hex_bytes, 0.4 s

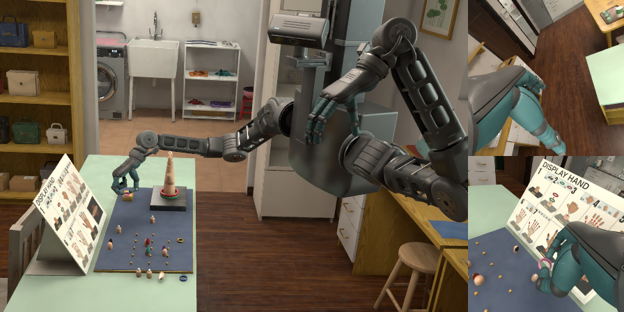R -343 819 1686, 13 96 -25, -85 -2 -52, 9, tips 18 29 107, 18 63 108, 6 45 66, -10 42 58. L 226 308 985, 0 100 0, 90 0 45, 96, tips 15 12 123, 21 -106 124, 4 -106 125, -13 -107 122. Base. Camera 980, 2 35 94, 100 -7 0

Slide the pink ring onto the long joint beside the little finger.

64243E4BC81583E726FFF8008008008008008008008007F1800800800800800800800800800000800800800800800800800800800800800800800800800
